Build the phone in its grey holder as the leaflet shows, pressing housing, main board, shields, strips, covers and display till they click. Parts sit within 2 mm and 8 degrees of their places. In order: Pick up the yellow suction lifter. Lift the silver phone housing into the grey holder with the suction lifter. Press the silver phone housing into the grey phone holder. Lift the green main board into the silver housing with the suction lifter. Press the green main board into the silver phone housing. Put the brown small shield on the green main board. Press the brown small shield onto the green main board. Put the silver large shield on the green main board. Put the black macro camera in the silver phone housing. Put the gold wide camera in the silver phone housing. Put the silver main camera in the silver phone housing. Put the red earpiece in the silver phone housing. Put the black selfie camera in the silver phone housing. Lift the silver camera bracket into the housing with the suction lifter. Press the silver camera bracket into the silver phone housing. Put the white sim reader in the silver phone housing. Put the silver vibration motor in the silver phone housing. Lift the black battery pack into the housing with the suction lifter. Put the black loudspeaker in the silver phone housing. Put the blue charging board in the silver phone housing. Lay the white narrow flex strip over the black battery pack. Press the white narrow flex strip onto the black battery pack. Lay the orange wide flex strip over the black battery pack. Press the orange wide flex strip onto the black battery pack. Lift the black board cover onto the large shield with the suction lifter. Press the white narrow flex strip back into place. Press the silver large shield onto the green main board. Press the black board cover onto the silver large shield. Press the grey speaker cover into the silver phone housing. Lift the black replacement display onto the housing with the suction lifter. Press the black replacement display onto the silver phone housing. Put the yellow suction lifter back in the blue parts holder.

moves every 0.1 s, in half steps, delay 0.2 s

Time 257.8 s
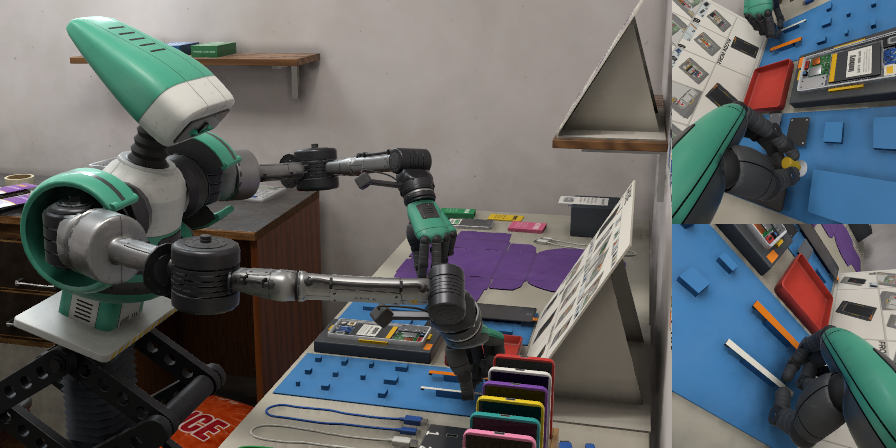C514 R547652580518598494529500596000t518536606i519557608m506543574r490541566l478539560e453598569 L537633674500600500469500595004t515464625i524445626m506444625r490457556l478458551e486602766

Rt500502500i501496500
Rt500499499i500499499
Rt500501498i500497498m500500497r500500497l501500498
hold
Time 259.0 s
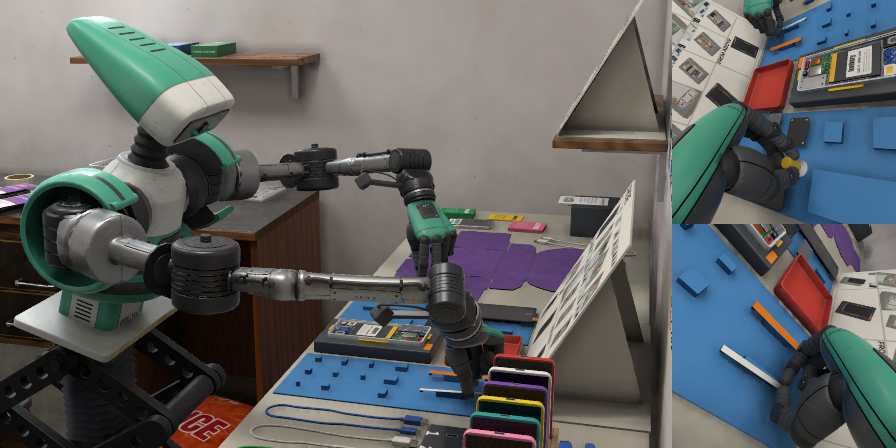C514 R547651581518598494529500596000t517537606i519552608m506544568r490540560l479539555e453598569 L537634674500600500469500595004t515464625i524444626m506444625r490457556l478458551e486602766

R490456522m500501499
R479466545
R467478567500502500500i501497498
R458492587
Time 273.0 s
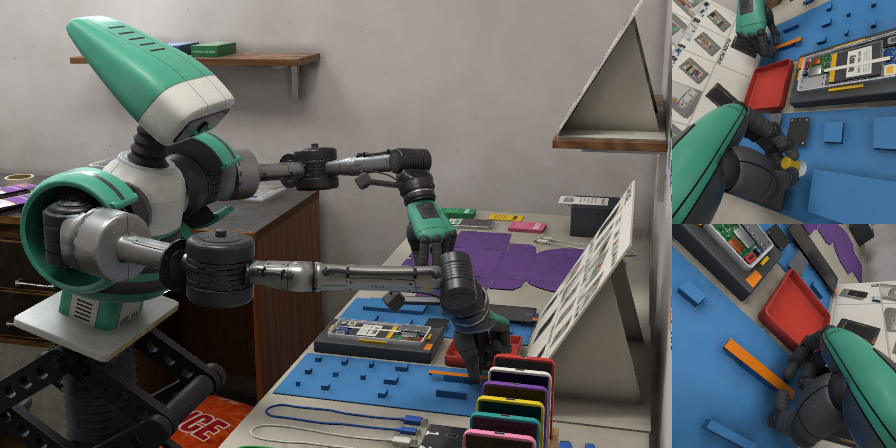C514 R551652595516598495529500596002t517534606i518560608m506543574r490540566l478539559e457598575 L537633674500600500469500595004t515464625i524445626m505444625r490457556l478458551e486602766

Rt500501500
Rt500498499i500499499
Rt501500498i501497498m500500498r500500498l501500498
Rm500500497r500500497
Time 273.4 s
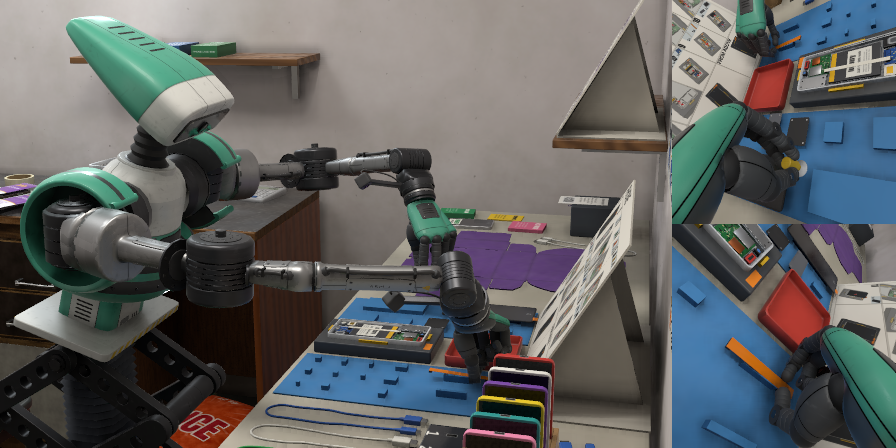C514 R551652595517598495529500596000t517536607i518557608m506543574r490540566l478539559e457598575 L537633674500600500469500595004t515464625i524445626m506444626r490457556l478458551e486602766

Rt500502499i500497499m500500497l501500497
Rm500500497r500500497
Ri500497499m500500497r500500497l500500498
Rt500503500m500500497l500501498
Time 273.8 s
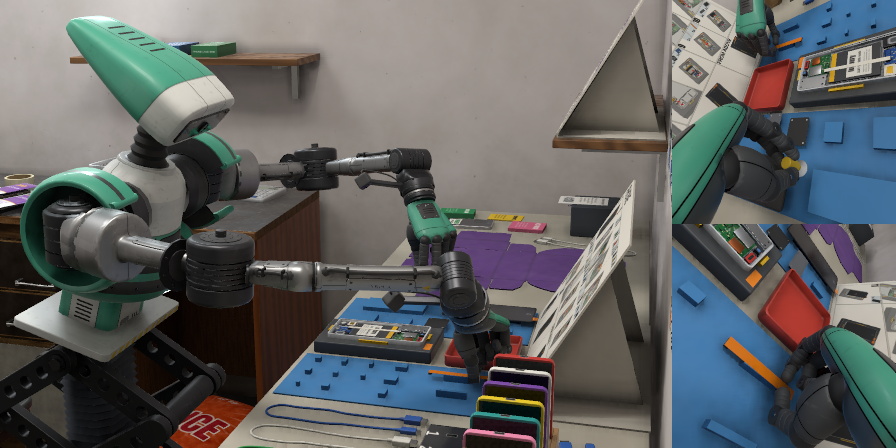C514 R551652595516598495529500596000t518535605i519556607m506543571r490540563l479539557e457598575 L537633674500600500469500595004t515464625i524445626m506444626r490457556l478458551e486602766

R500490500m500500497r500501498
R498476501t500503499m500501498l500501498
R498462501
R500454500i501497499r499501499
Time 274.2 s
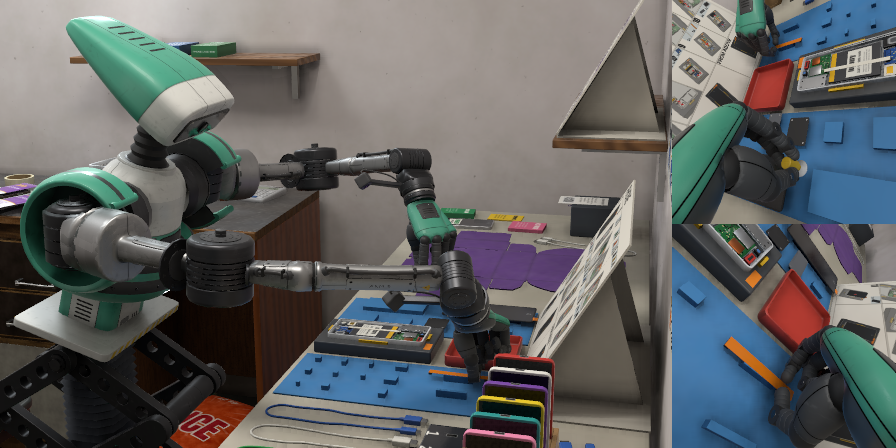C514 R551651595516599495529500596000t518535606i519555607m507543567r490541560l479540555e457597574 L537634674500600500469500595004t515464625i524445626m506444626r490457556l478458551e486602766

R491456511i500499499e490472488
R476462531500502500500t499500501i499503501m500497505r500497504l501498504
R500500500500500500500
Rl501498503
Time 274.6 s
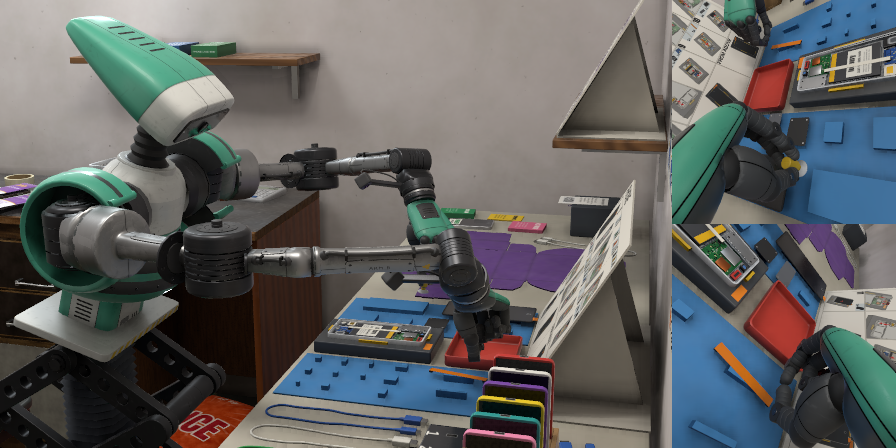C514 R550642597517598495529500596000t518538605i519553606m507544566r490542559l479540553e454592571 L537634674500600500469500595004t515464625i524445626m506444626r490457556l478458551e486602766

Rt500500501m500500502r500500502l500500502
Rr500501501
Rm500501501r500501501 Lt502490497m500505497
Rt500499500i500502500m500501501r500501501l500500501
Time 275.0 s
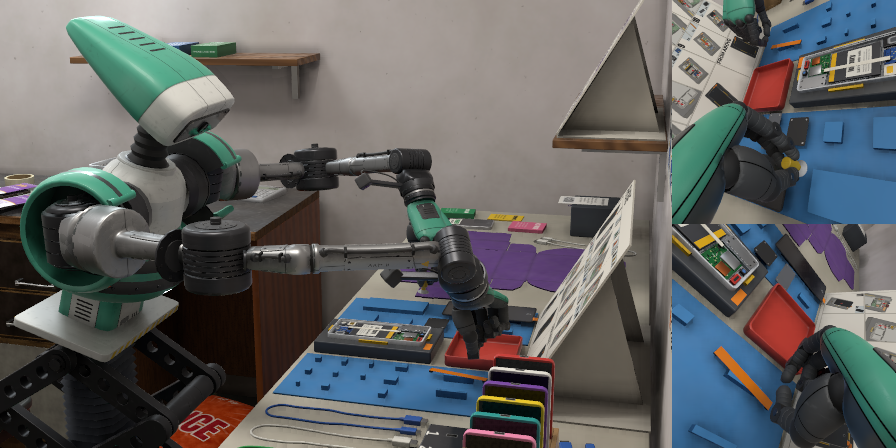C514 R551643596516599495529500596000t517537606i519556607m507541572r490539564l479538558e456593573 L537634674500600500469500595004t515464625i524445626m506444626r490457556l478458551e486602766

R499500496501506504500t500493500i499507500r500501501l500500501
R500500494505514509500i499506500m500501501r500501501
R501500491506522513500t500495500m500501501
R499502492507526517500
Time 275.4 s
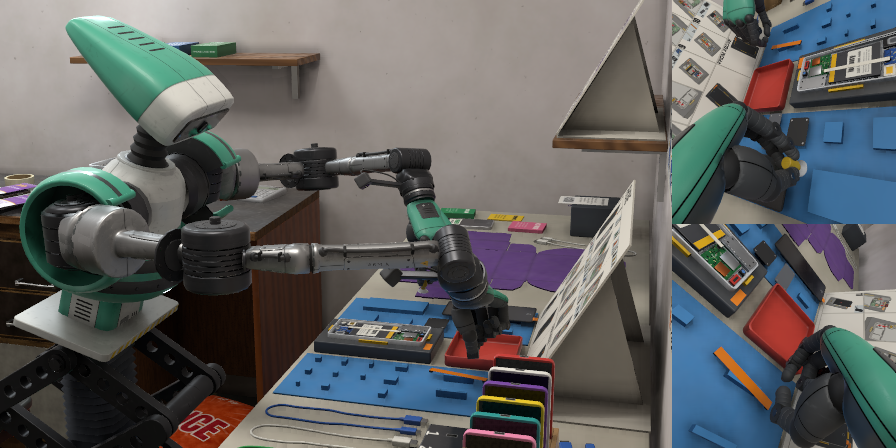C514 R551643596515599495530500595000t517536606i518559608m507542573r490540565l479539559e456593573 L537633674500600500469500595004t515464625i524445626m506444625r490457556l478458551e486602766

R500516494507520515500m500501501
R499536496502510508500
R499534498501504502500
R499514498
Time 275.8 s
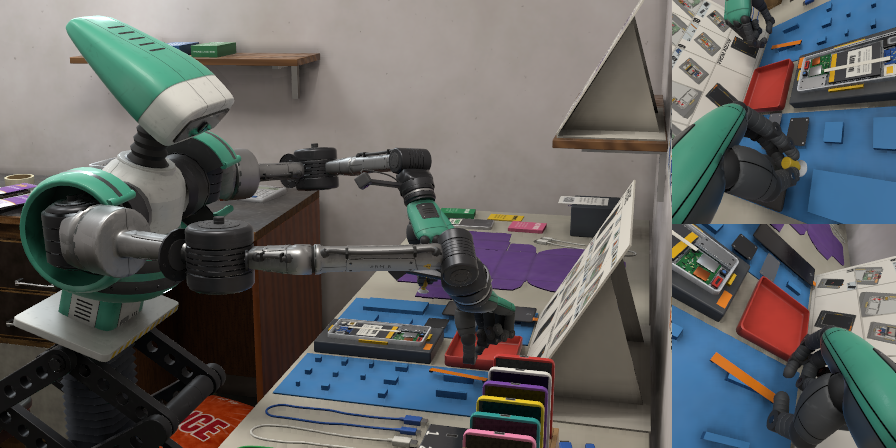C514 R550645594504600498545500589007t517531606i518563608m507543574r490540566l479539559e458594575 L537633674500600500469500595004t515464625i524445626m506444625r490457556l478458551e486602766

hold
hold
R501506502
R501514504
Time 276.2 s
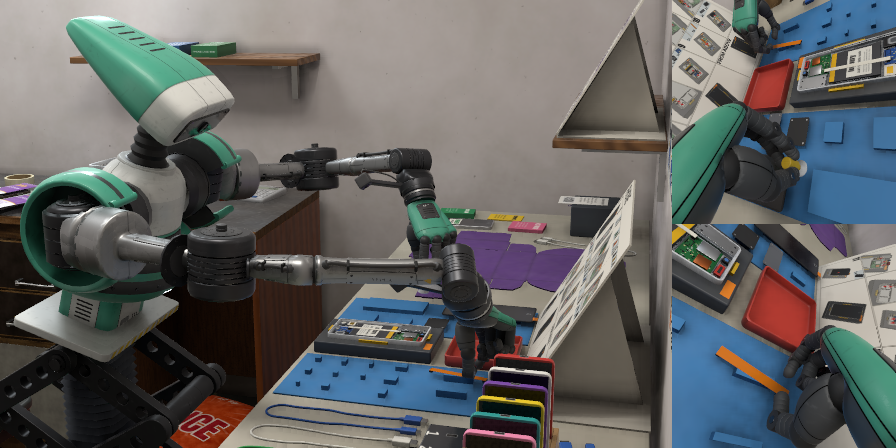C514 R550649594503600498547500588007t517531606i518563608m507544574r490540566l479539559e458596575 L537633674500600500469500595004t515464625i524445626m506444625r490457556l478458551e486602766

R501516502
R500510500
R500504500
hold
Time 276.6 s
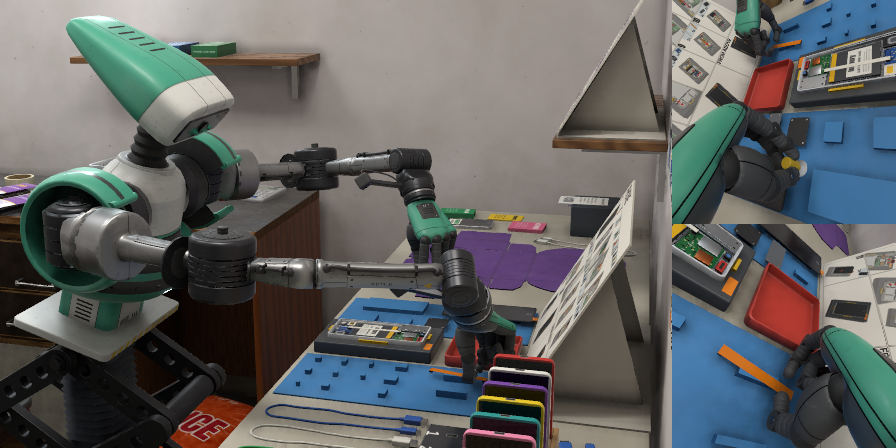C514 R550652594503600498547500588007t517531606i518563608m507544574r490540566l479539559e458598575 L537634674500600500469500595004t515464625i524445626m506444625r490457556l478458551e486602766

hold
Rt500505500i500495500
hold
hold
Ri500497500
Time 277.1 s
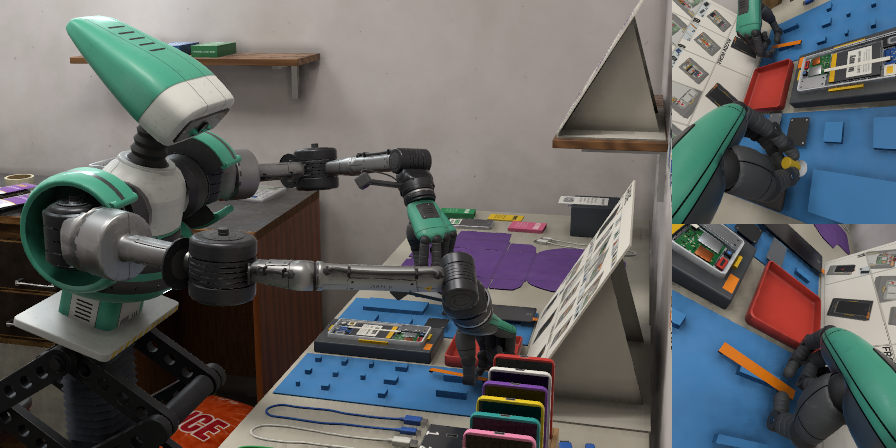C514 R550652594503600498547500588006t517532606i518562608m507544574r490540566l479539559e458598576 L537633674500600500469500595004t515464625i524445626m506444625r490457556l478458551e486602766

Rt500501500
Rt500501500
Rt500499499i500498499
Rt501501498i501496498m500500498r500500498l500501498
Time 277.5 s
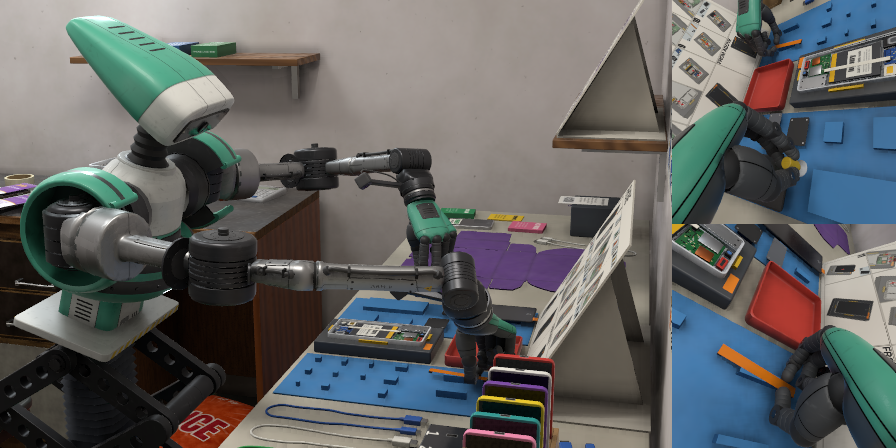C514 R550652594503600498547500588000t517536606i518557608m507544574r490540566l479539559e458598576 L537633674500600500469500595004t515464625i524445626m506444625r490457556l478458551e486602766

Rm500500497r500500497l501500497
Rm500500497l501500497
R498500501i500497499m500500497r500500497l500500498
Rt500501500i500498500m500500497l500501498
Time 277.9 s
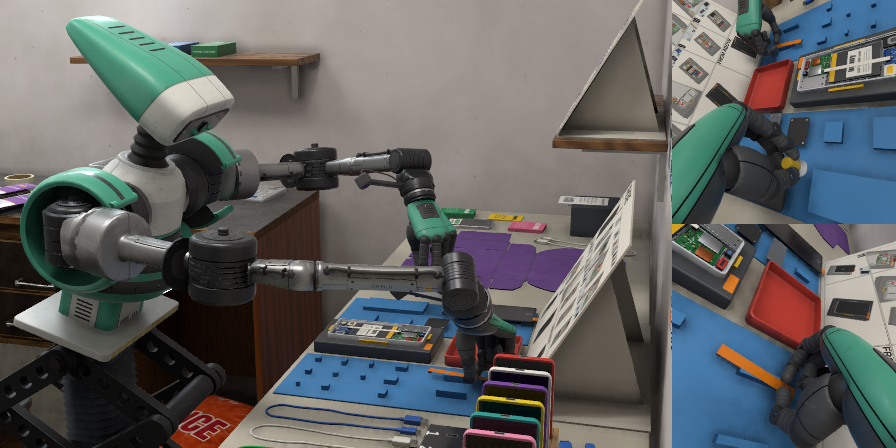C514 R551652594503600498547500588000t518536605i519556607m507544572r490540564l479539557e458598576 L537634674500600500469500595004t515464625i524445626m506444625r490457556l478458551e486602766

Rm500500497
R498492501r499501499
R498476501t500502500
R498460501i501497499
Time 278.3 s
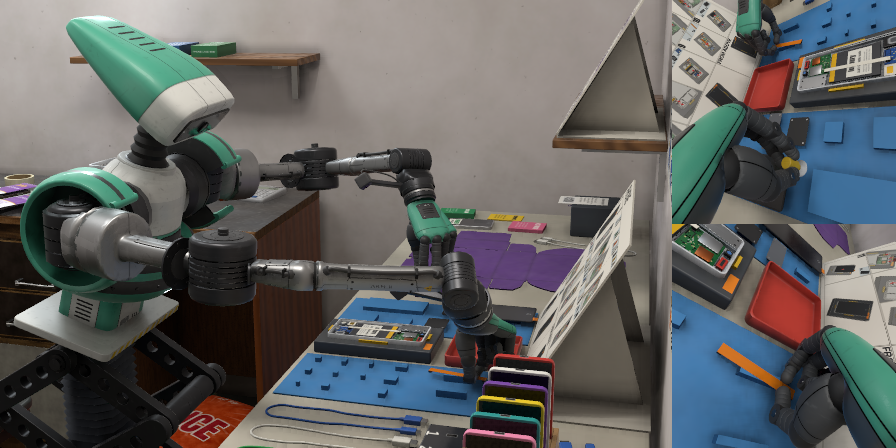C514 R550652594503600498547500588000t518536606i519555608m507544568r490540561l479540555e458598576 L537634674500600500469500595004t515464625i524445626m506444625r490457556l478458551e486602766

R499452498
R491458511i500498499m500500501
R475466533500496500500r500500501l500500501e478474469
R456478554500494500500i500499499m500500502
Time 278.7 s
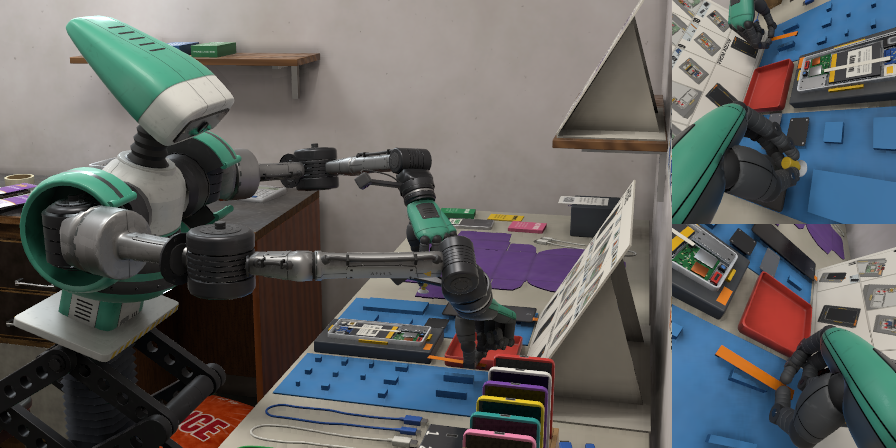C514 R550645594504600498547500588000t518536606i519554608m507544568r490541561l479540555e457595575 L537633674500600500469500595004t515464625i524445626m506444625r490457556l478458551e486602766

R445490570501492502500t500501500r500500502l500500502
R439496578501492502500m499500502
R440498580500492500500m499500502e472486473
R440500580500490500500r500500501l501499501e477484480
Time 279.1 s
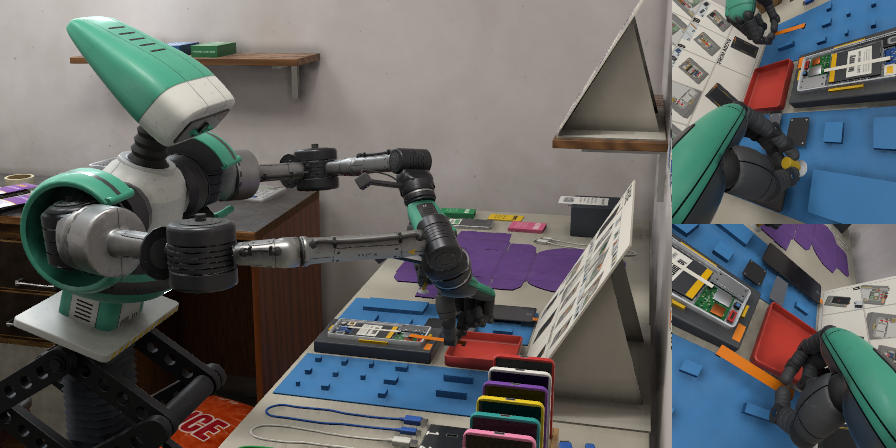C514 R541640607503600498543500590000t518536606i519554608m507544570r490541562l478540556e450590565 L537633674500600500469500595004t515464625i524445626m506444625r490457556l478458551e486602766

R438500581503490501500m500500502e483488487
R439504578503492501500r500500501
R443506573500492500500l500500501
R457518556501494502500r500500501
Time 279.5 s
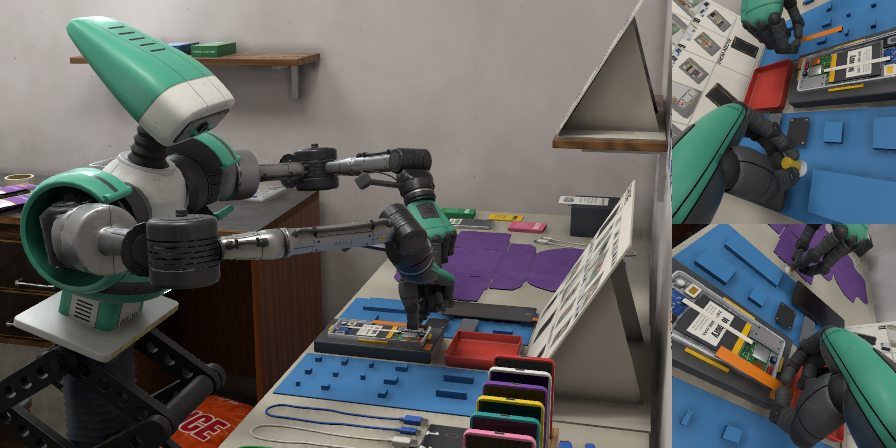C514 R527640624504600499537500593000t518536607i519554608m506543572r490540564l479539557e446587562 L537633674500600500469500595004t515464625i524445626m506444625r490457556l478458551e486602766

R478532530
R494534508t500500499i499500500
R498518501
hold
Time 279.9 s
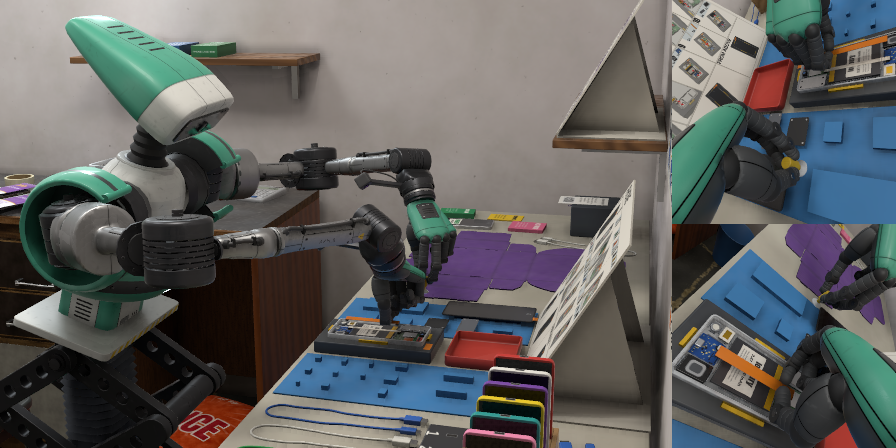C514 R520645634503600499534500594000t518536607i519554608m506543572r490540565l478539558e446589562 L537634674500600500469500595004t515464625i524445626m506444625r490457556l478458551e486602766

hold
hold
R502502499499498498500
R503506501
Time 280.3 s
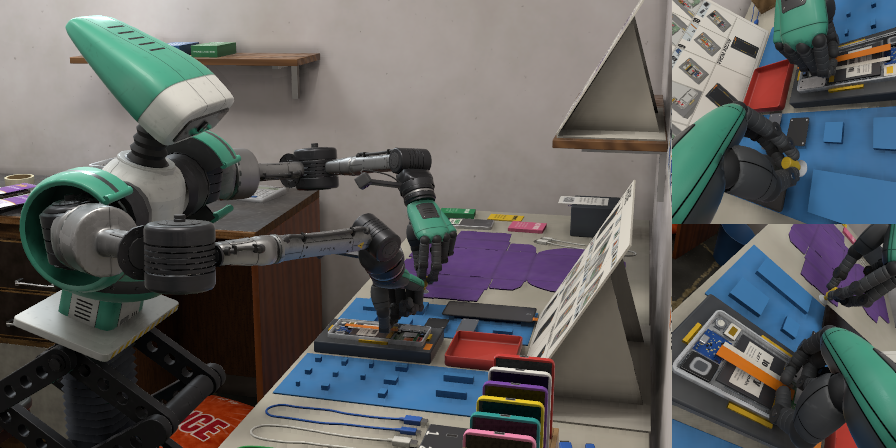C514 R520647634503600499534500594000t518536606i519554608m506543572r490540565l478539558e446589562 L537633674500600500469500595004t515464625i524445626m506444625r490457556l478458551e486602766

R503506501e503496503
R501504502
hold
hold
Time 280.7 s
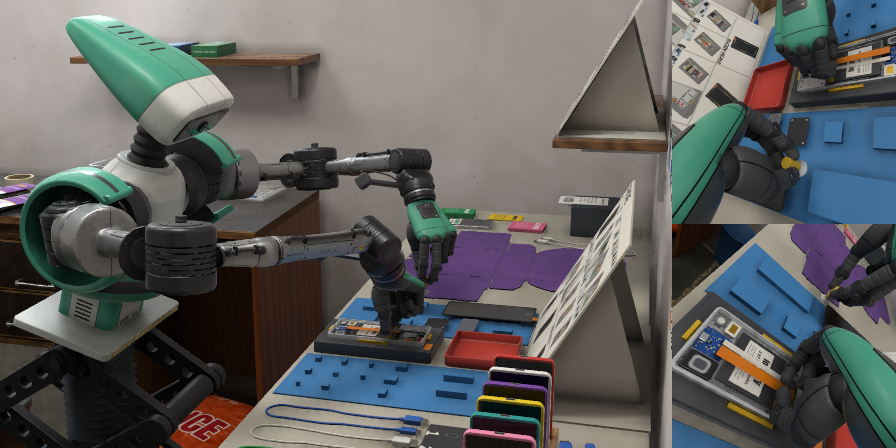C514 R520648634504600499533500594000t518536606i519554608m506543572r490540565l478539558e446589562 L537633674500600500469500595004t515464625i524445626m506444625r490457556l478458551e486602766

hold
hold
R498504501
R498506501
hold
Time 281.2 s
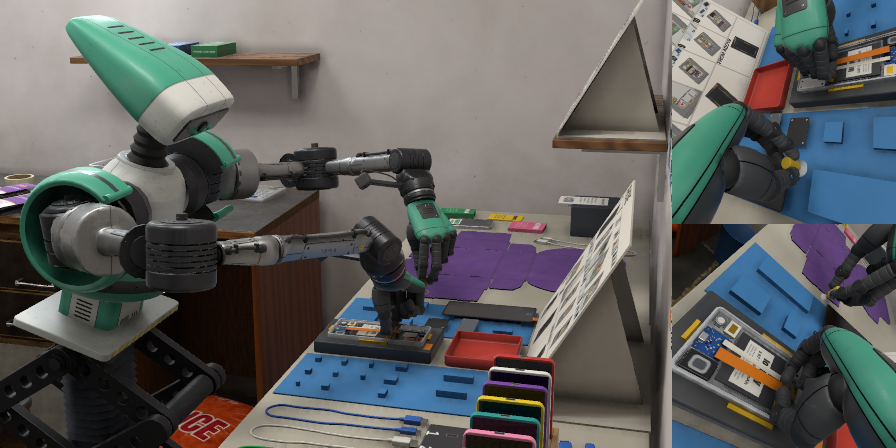C514 R520648634504600499533500594000t518536606i519554608m506543572r490540565l478539558e446589562 L537634674500600500469500595004t515464625i524445626m506444625r490457556l478458551e486602766

hold
R500500500t500501500
hold
hold
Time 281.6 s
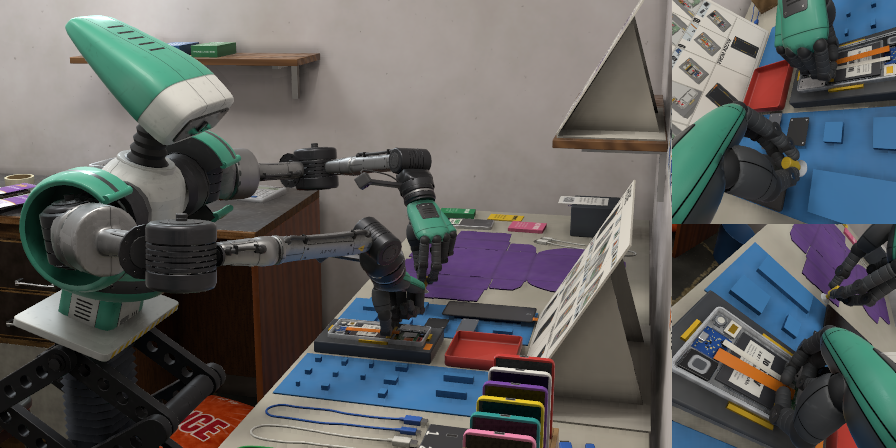C514 R520648634504600499533500594000t518536606i519554607m506543572r490540565l478539558e446589562 L537633674500600500469500595004t515464625i524445626m506444625r490457556l478458551e486602766

hold
R500500500
hold
hold
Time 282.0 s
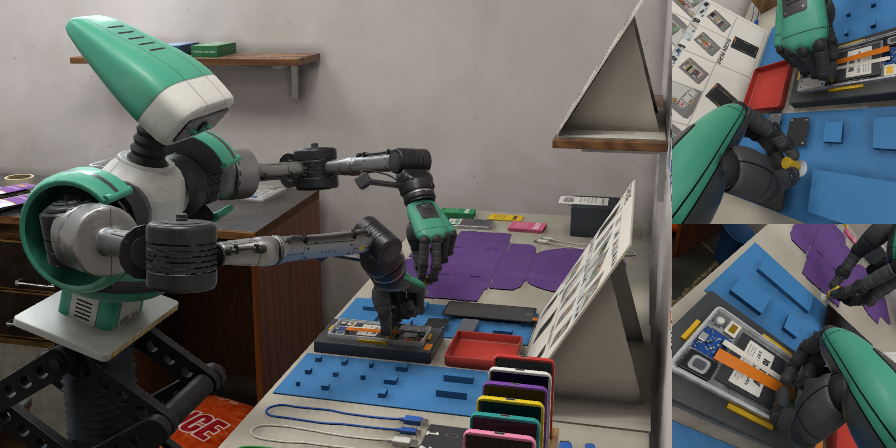C514 R520648634504600499533500594000t517536606i519554607m506543572r490540565l478539558e446589562 L537633674500600500469500595004t515464625i524445626m506444625r490457556l478458551e486602766

hold
Ri500500501
Rt500499500i500502500m500500501
Rt500497501i499506501r500500501l500500501
